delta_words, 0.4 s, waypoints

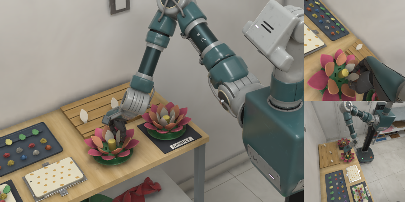R -162 973 1207, 2 100 5, -64 -2 76, 14, tips 15 27 124, 15 67 125, 7 44 64, -10 41 58, -22 41 52. Base. Camera 1035, -3 57 82, 100 5 0

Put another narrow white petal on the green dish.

R down 2 close 14t500504499i500497499m500500500r500500500l501500500 B500500500
